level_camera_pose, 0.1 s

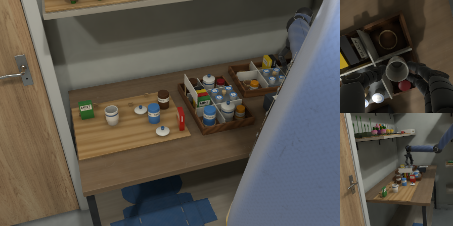R 586 946 1521, 0 100 -1, 97 0 -23, 46, tips 0 -35 176, 15 34 178, -15 33 178. Base. Camera 1021, -1 63 78, 100 2 0
R646736630500600499597500477046t500500500i500500500m500500500 B500500500

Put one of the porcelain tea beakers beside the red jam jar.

R646737630500600499597500477044i500501500m500501500
